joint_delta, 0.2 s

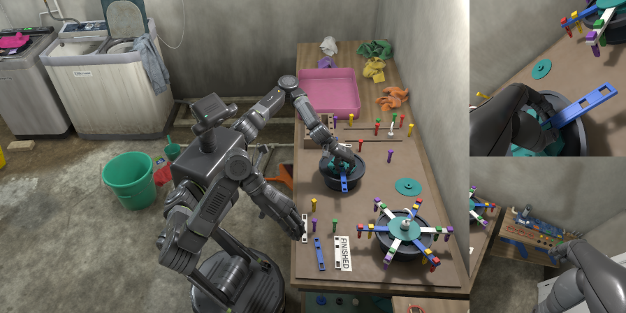R joints 125 47 -64 91 -93 112 -137, 432 -259 501, 0 0 -100, 100 0 0, 96, tips 15 -12 123, 21 106 124, 4 106 125, -13 107 122, -28 104 102. L joints 135 81 -141 127 53 -67 78, 416 379 122, 1 -2 -100, -92 -40 0, 16, tips 15 -29 125, 24 -60 126, 6 -61 125, -10 -43 56, -22 -42 51. Torso joints 282. Base. Camera 749 -856 1352, -44 61 -66, 86 50 -12

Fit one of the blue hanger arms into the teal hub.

L498499501500500500501500t500501500i500499500m500499500r500501500l500500500 B500500500
